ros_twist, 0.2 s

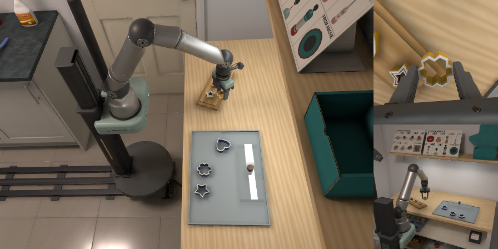R 527 6 974, 0 0 -100, 51 -86 0, 46. Camera 445 -937 2087, -6 57 -82, 100 1 -7

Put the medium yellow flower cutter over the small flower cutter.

twist: {linear: {x: 0.007, y: 0.238, z: 0.002}, angular: {x: -0.01, y: 0.00, z: 0.17}}
gripper: {position: 0.036}
